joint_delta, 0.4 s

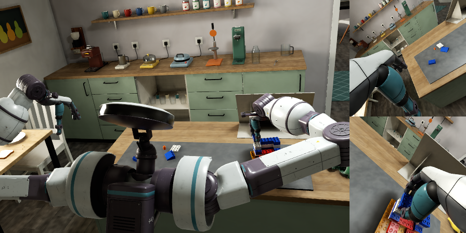R joints 148 67 -115 110 -101 53 -147, 755 -336 135, 2 0 -100, 97 24 1, 43, tips 22 27 153, 34 90 155, 9 90 154. L joints 118 107 -33 131 110 -96 30, 361 459 395, 0 0 -100, -100 1 0, 119, tips 21 14 152, 30 -130 154, 6 -130 154. Torso joints 375. Base. Camera -707 -433 962, 85 31 -42, 28 -95 -13

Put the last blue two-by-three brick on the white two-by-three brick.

R494504500501495493506485t501513498i499493499m500494499 Li500500500m500500500 B500500500
